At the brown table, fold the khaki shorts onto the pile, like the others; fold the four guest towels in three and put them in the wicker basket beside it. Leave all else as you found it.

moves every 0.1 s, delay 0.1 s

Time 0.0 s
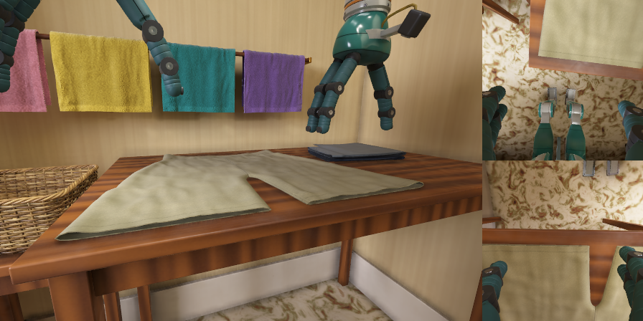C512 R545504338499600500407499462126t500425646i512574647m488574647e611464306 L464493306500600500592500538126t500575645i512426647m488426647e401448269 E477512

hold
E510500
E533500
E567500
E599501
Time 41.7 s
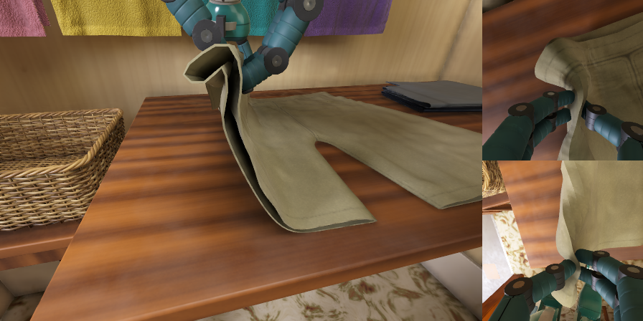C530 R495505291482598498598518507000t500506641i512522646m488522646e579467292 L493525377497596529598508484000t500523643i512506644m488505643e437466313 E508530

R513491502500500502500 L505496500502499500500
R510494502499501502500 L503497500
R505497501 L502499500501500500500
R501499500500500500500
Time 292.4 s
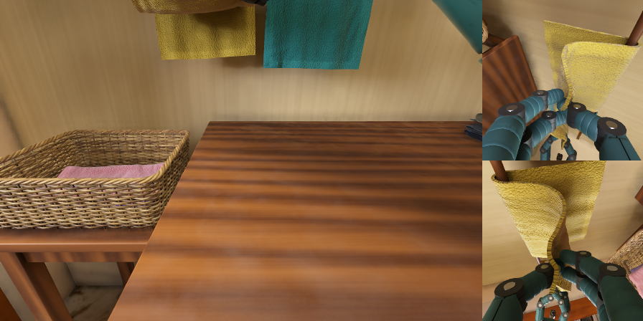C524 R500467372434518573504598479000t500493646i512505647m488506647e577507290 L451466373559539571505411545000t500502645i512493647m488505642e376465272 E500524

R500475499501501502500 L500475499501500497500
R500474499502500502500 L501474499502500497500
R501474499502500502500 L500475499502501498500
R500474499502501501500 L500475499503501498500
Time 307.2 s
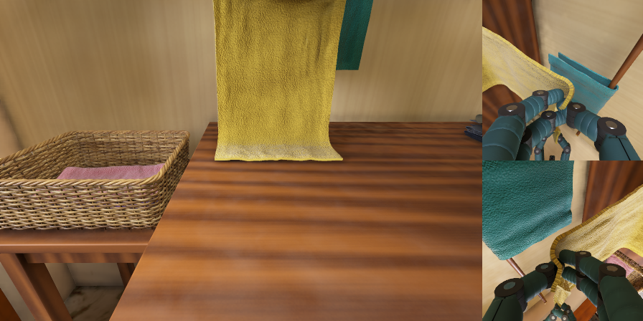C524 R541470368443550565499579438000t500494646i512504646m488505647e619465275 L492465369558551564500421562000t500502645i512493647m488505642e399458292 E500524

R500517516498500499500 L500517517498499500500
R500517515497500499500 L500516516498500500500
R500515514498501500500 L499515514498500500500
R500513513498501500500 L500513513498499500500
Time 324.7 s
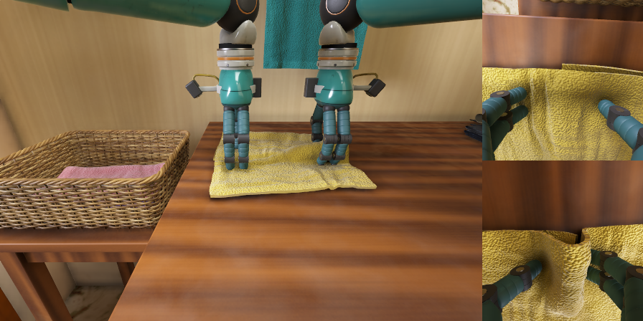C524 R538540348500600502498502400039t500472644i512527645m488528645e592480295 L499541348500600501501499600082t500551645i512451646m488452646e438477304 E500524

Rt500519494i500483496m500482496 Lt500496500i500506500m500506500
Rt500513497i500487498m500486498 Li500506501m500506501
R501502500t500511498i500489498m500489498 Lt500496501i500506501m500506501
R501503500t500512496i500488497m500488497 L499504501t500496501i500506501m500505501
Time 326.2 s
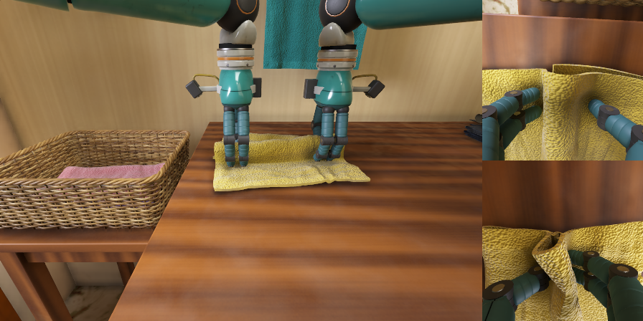C524 R538540348500600502498502400006t500489642i512511645m488512645e592480295 L499541348501600501501499600055t500539645i512466646m488468647e438477304 E500524

Rt500517492 Lt500495500i500505500m500505500
Ri500484493 Lt500495500i500505500m500505500
Rm500483493 Lt500495500i500505500m500505500
Lt500495500i500505500m500505500
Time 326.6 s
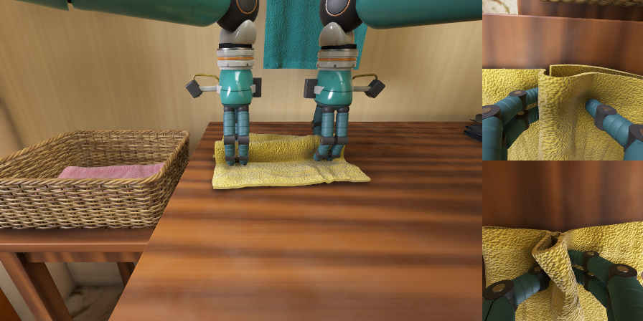C524 R538540348500600502498502400006t500489642i512511645m488512645e592480295 L499541349501600502501498600048t500536645i512470646m488472647e438477304 E500524

Lt500495500i500504500m500505500
R501504501 Lt500495500i500504500m500505500
Lt500495500i500504500m500505500
Lt500495500i500504500m500505500
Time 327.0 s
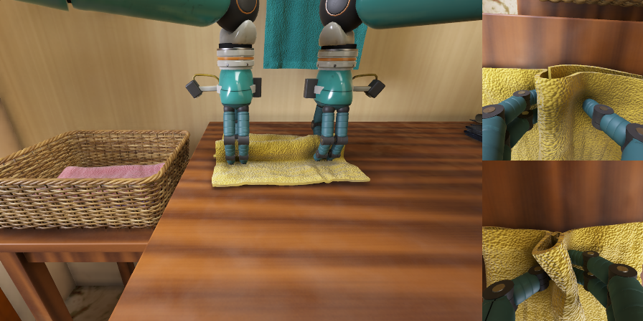C524 R538540348500600502498502400006t500489642i512511645m488512645e592480295 L499541349501600502501498600039t500532645i512475646m488477647e438477304 E500524

Lt500495500i500504500m500505500
Lt500495500i500504500m500505500
Lt500495500i500504500m500505500
Lt500495500i500504501m500505500
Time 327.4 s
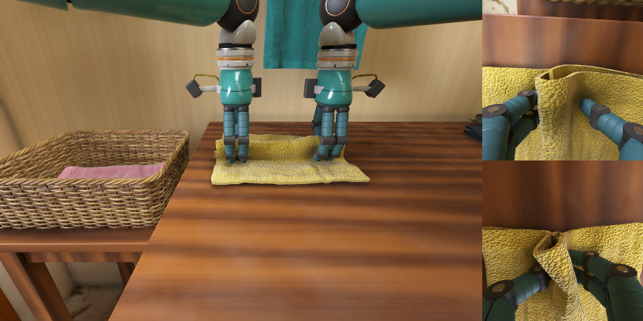C524 R538540348500600501498501400006t500489642i512511645m488512645e592480295 L499541349501600502501498600031t500528646i512480646m488482647e438477304 E500524

Lt500495500i500504501m500505500
Lt500495500i500504500m500505500
Lt500495500i500505500m500505500
Lt500499500i500505500m500506500
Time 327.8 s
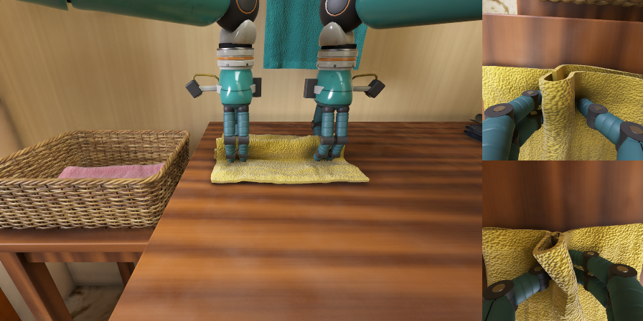C524 R538540348500600502498501400006t500489642i512511645m488512645e592480295 L499541349501600502501498600024t500526646i512484647m488486647e438477304 E500524

Li500505500m500506500
L500504500i500505500m500507500
Li500506500m500507499
Li500506500m500508499
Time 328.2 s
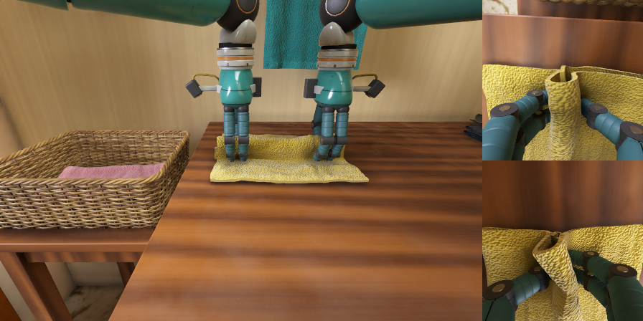C524 R538540348500600502498502400006t500489642i512511645m488512645e592480295 L499541349501600502501498600019t500526646i512489647m488492648e438477304 E500524

Li500506500m500507499
L499505500i500506500
Li500506499m500504499
Lt500497499i500502499
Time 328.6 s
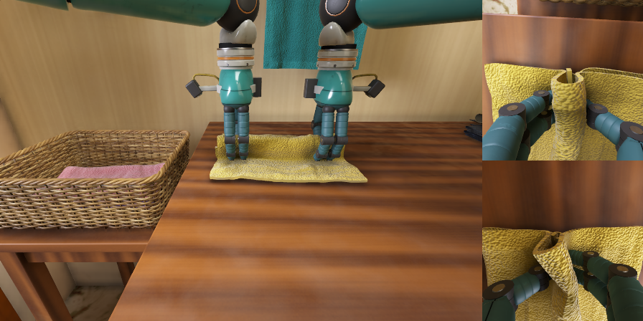C524 R538540348500600502498502400006t500489642i512511645m488512645e592480295 L499541349501600502501498600013t500526646i512495647m488497647e438477304 E500524

Lt500486496i500508495m500510495
L499504500t500477492i500515492m500517491
Lt500474489i500518490m500519489
L500504500
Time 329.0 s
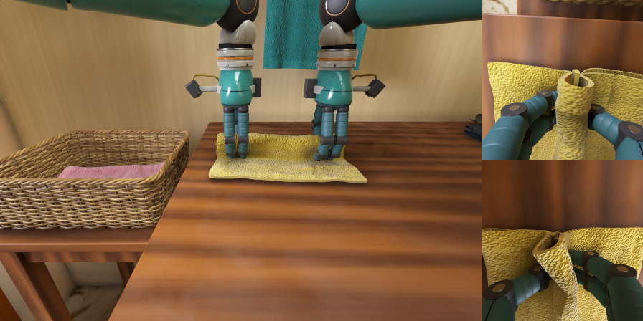C524 R538540348500600501498501400006t500489642i512511645m488512645e592480295 L499541349501600502501498600004t500521644i512500645m488500646e438477304 E500524

Lt500477490m500518490
L500504500
hold
L500505500
hold
hold
hold
hold
L499504500
hold
hold
hold
L500505500
hold
hold
hold
hold
L500504500
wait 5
L500505500
hold
hold
hold
L500504500
hold
hold
hold
hold
R501501501 L500500499
R501496501501499500500 L499496499
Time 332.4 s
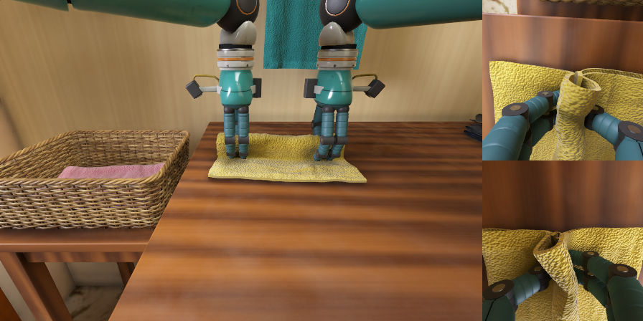C524 R538540348500600501498501400006t500489642i512511645m488512645e592480295 L499541349501600502501498600004t500521644i512500645m488500646e438477304 E500524

R501491501 L499491500500500500500
R500487501 L500486500
R500484501t500518491i500484493 L500483499
R500483501501500499500 L500482498501500500500
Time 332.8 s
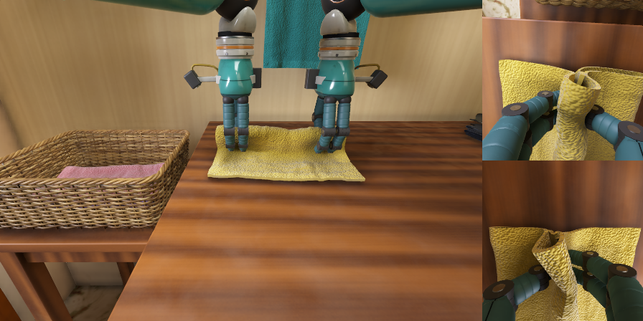C524 R538536349500600503499503400006t500488643i512511645m488511645e592478294 L499536348500600502501498600004t500521644i512500645m488500646e437475304 E500524

R500482502 L500481499
R500481502501500500500 L500480499501500501500
R500481501 L500480499
R500481501501500500500 L500480499501500500500
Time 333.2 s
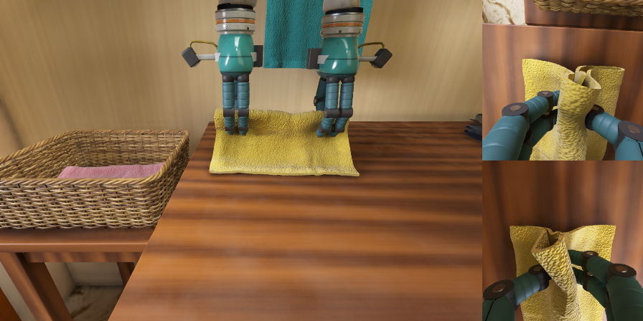C524 R538529349500600504499504400006t500488643i512510645m488511645e592474295 L499529348500600503501497600004t500521644i512500645m488500646e436471304 E500524

R500481501502500500500 L500481499501500500500
R499482501 L500482499502500500500
R499483501502500500500 L500483500502500500500
R499485502502500500500 L499485502502500500500
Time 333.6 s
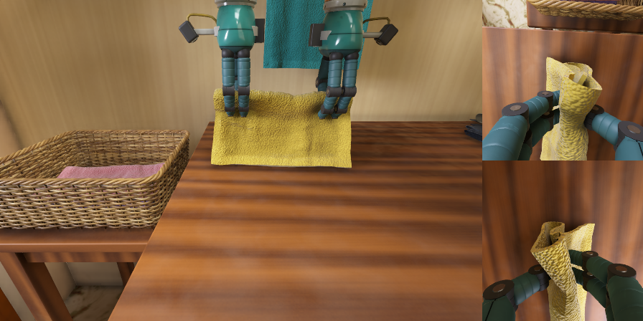C524 R538520350500600506499506400006t500488643i512510645m488511645e593470295 L499520347500600506501494600004t500521644i512500645m488500646e436466304 E500524

R497485505503500500500 L497485506503500500500
R494484510505500500500 L494485510505500500500
R491485514507500500500 L491485514507500500500
R490485517507500500500m500484493 L490486517507500500500i500515492
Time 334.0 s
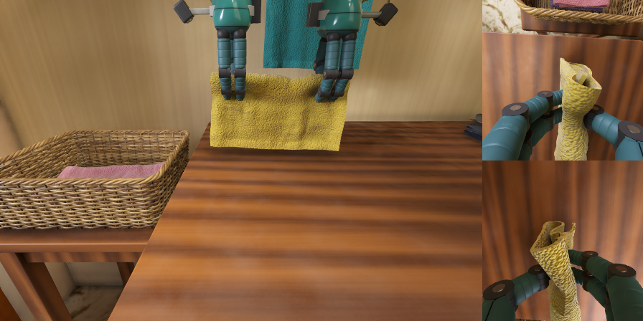C524 R536513353500599513499513401005t500488643i512510645m488511645e592467296 L497513351500599512501488599004t500521644i512500645m488501646e434462304 E500524

R490486517507500500500i500484493 L489487518507500500500
R490488517507499500500 L490488517507500500500
R491490515506500500500m500484493 L491490514506499500500
R494493511505500499500t500519490 L493493511505499500500m500518490
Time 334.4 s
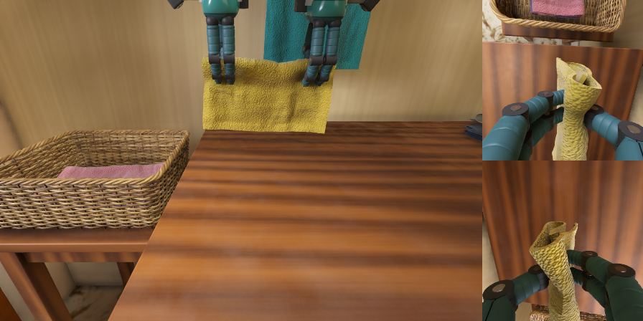C524 R532507361500597523500523403005t500488643i512510645m488510645e587464297 L493507358500598522501478598004t500521644i512500645m488501646e431459304 E500524

R497496505 L496497506
R499499502501500500500 L499499502
hold
hold
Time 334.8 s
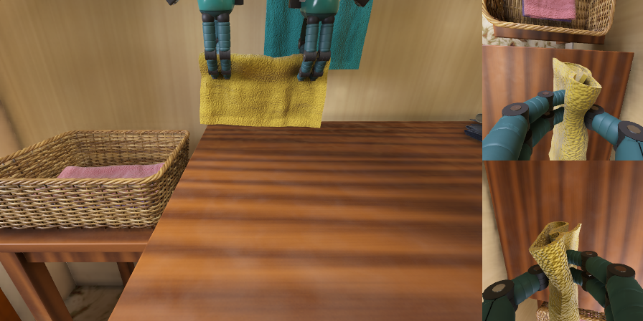C524 R531505363501597526500526403005t500488643i512509645m488510645e585463298 L491506361500597525501475597003t500521644i512500645m488501646e430458304 E500524

hold
hold
hold
hold
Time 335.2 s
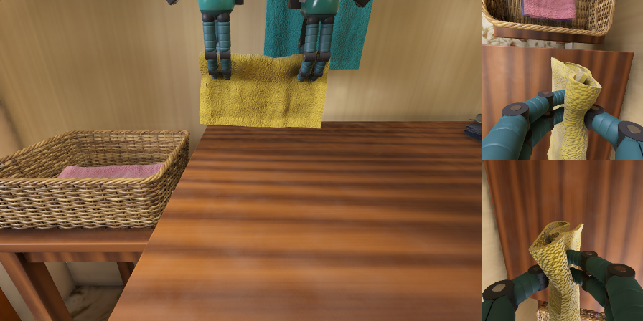C524 R531505363501597526499526403005t500488643i512509645m488510645e585463298 L491506361500597525501475597003t500521644i512500645m488501646e430458304 E500524

hold
hold
B500502500
B500506500
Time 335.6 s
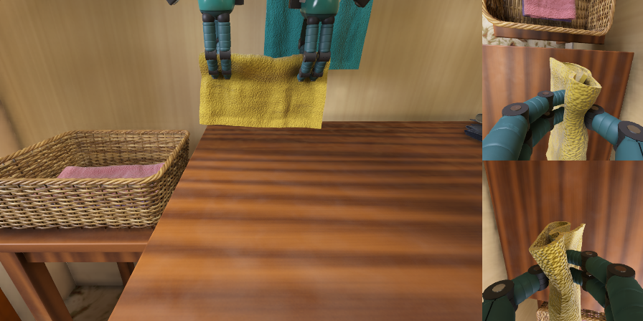C524 R531505363501597526499526403005t500488643i512509645m488510645e585463298 L491506361500597525501475597003t500521644i512500645m488501646e430458304 E500524

B500510500
B500514500
B500517500
B500521500
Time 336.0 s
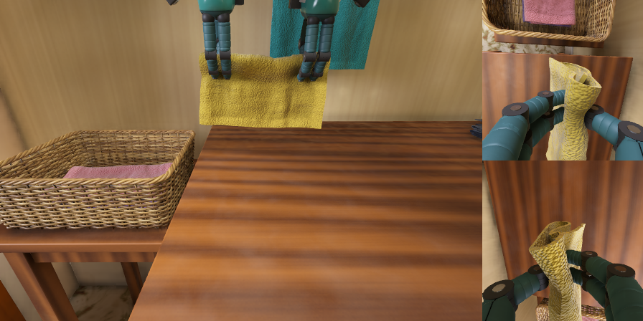C524 R531505363501597526499526403005t500488643i512509645m488510645e586463298 L491506361500597525501475597003t500521644i512500645m488501646e431458304 E500524

B500524500
B500527499
B500529499
B500531500
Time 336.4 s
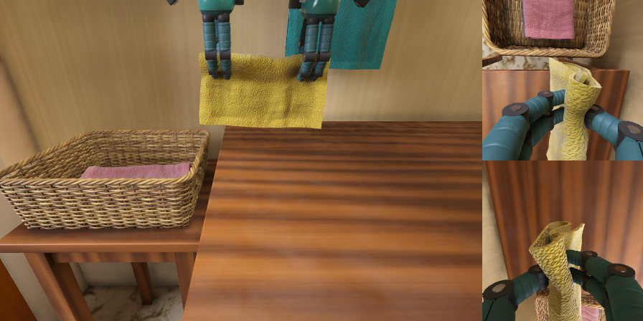C524 R531505363501597526499526403005t500488643i512509645m488510645e587463298 L491506361500597525501475597003t500521644i512500645m488501646e432458304 E500524

B500533500
B501535500
B501537500
R500500500 B500538500
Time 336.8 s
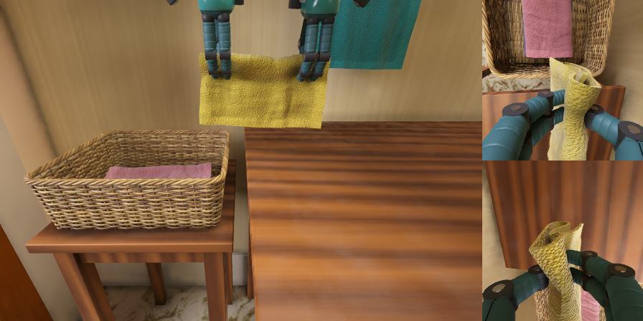C524 R531505363501597526499526403005t500488643i512509645m488510645e587463298 L491506361500597525501475597003t500521644i512500645m488501646e432458304 E500524

B500539499
B500539499
B500538500
B500538500
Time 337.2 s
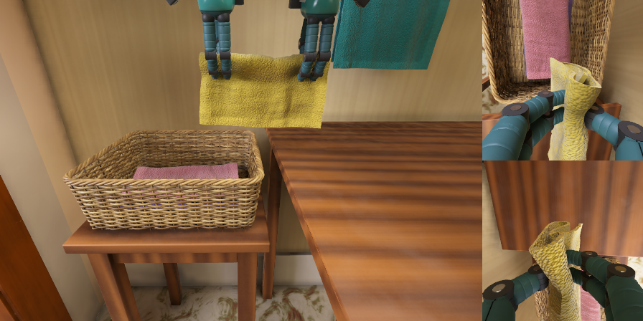C524 R531505363501597526499526403005t500488643i512509645m488510645e587463298 L491506361500597525501475597003t500521644i512500645m488501646e433458304 E500524

B500537500
B500536499
B500534499
B501532500
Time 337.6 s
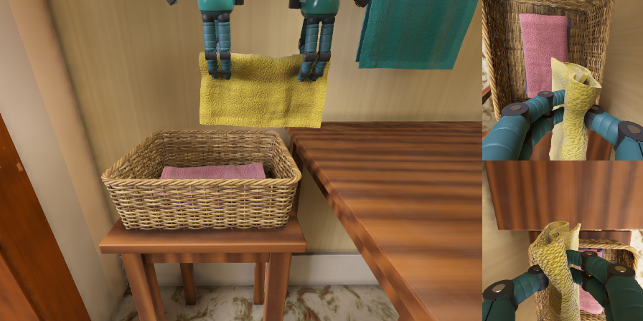C524 R531505363501597526499526403005t500488643i512509645m488510645e587463298 L491506361500597525501475597003t500521644i512500645m488501646e432458304 E500524

B501530500
B500528500
B500525500
B500522500
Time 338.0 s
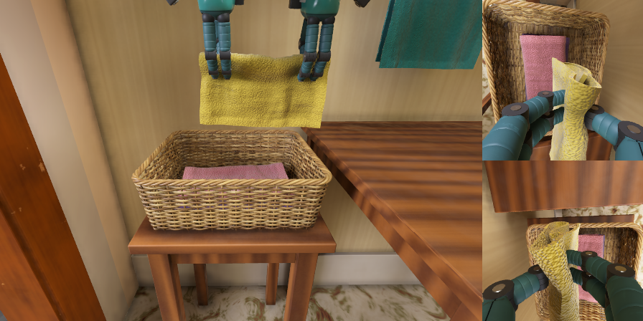C524 R531505363501597526499526403005t500488643i512509645m488510645e585463298 L491506361500597525501475597003t500521644i512500645m488501646e430458303 E500524

B500518500
B500515500
B500511500
B500508499
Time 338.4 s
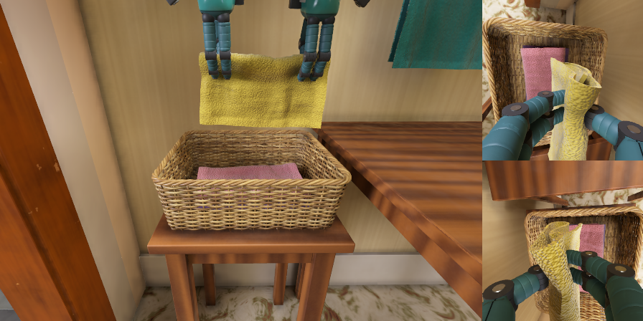C524 R531505363501597526499526403005t500488643i512509645m488510645e586463298 L491506361500597525501475597003t500521644i512500645m488501646e431458304 E500524

hold
hold
hold
hold
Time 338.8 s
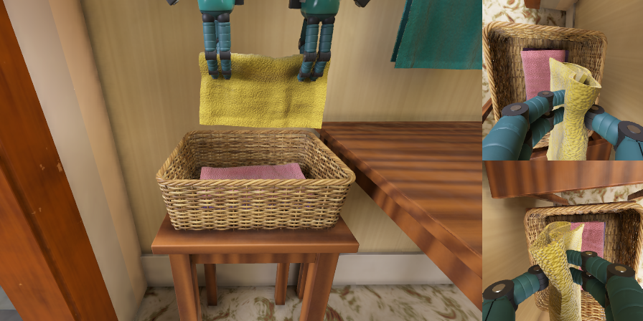C524 R531505363501597526499526403005t500488643i512509645m488510645e585463298 L491506361500597525501475597003t500521644i512500645m488501646e430458304 E500524

hold
hold
hold
hold
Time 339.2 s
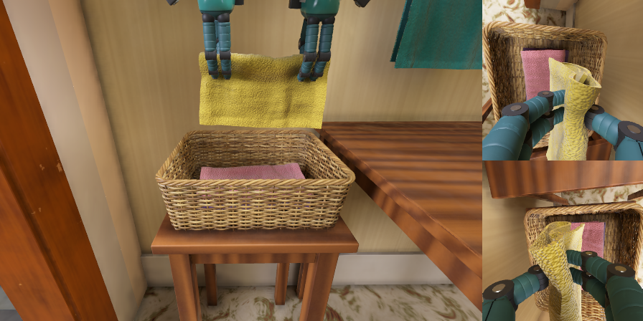C524 R531505363501597526499526403005t500488643i512509645m488510645e585463298 L491506361500597525501475597003t500521644i512500645m488501646e430458304 E500524

hold
hold
hold
hold
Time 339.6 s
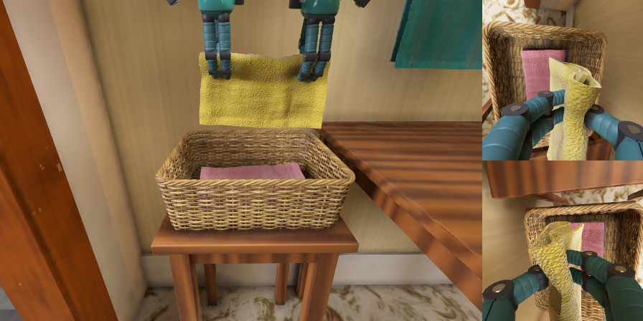C524 R531505363501597526499526403005t500488643i512509645m488510645e585463298 L491506361500597525501475597003t500521644i512500645m488501646e430458304 E500524

hold
hold
hold
hold
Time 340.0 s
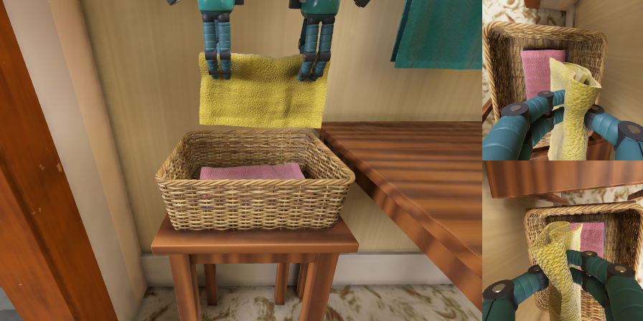C524 R531505363501597526499526403005t500488643i512509645m488510645e585463298 L491506361500597525501475597003t500521644i512500645m488501646e430458304 E500524

hold
hold
hold
hold
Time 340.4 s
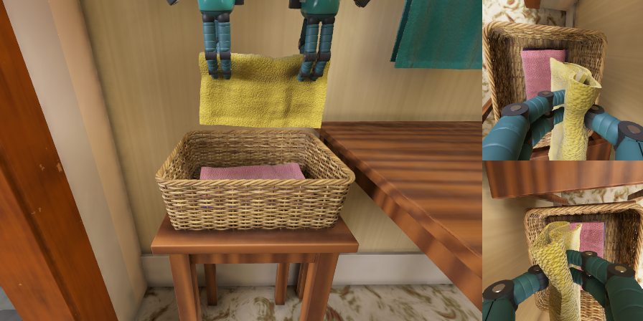C524 R531505363501597526499526403005t500488643i512509645m488510645e585463298 L491506361500597525501475597003t500521644i512500645m488501646e430458304 E500524

hold
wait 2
R499503502501500500500 L499503502501500500500
R498507505502500500500 L498507505502500500500
R497510507503500500500 L497510507503500500500
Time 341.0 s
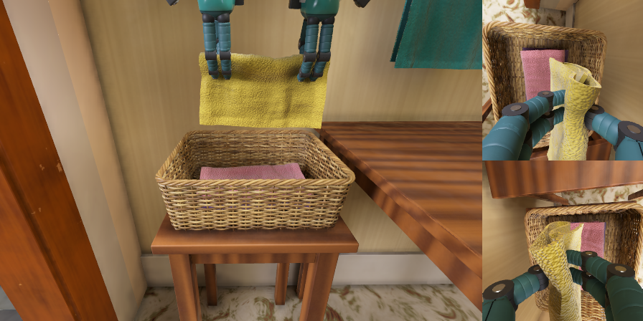C524 R531505363501597526499526403005t500488643i512509645m488510645e585463298 L491506361500597525501475597003t500521644i512500645m488501646e430458304 E500524

R496511509504500500500 L496512509504499500500
R496513510505499500500 L496514510505499500500
R496515510505499500500 L496515511505500500500
R496516511505500500500 L496515511505500500500
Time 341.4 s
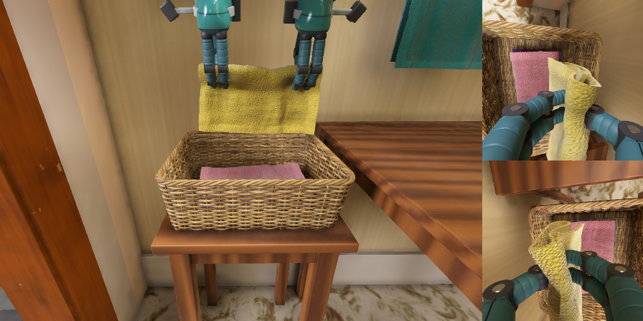C524 R529511367500595532500532405005t500488643i512509645m488510645e584466299 L490511365500595531500469595003t500521644i512500645m488501646e429461304 E500524

R496516512505500500500t500520490 L495516511505500500500
R496516511505499500500 L496516511505500500500
R497516510504499500500 L497516511505499500500
R498515510504500500500 L498516510504499500500
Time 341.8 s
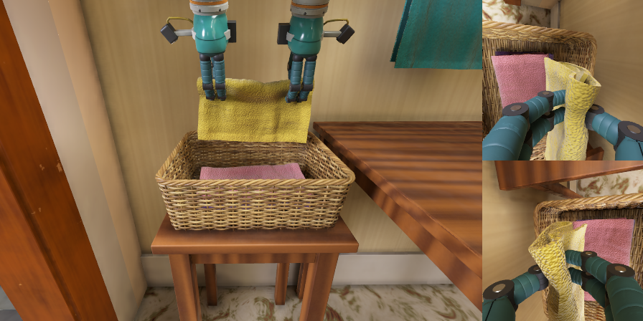C524 R527518372500592538500538408005t500487643i512509645m488510645e583470299 L488518370500593538500462593003t500521644i512500644m488501646e428465304 E500524

R499514510504500500500 L498515510503500500500
R499515509503500500500 L499515510503500500500
R500515509503500500500 L500515509503500500500
R500514509 L500514509503500500500
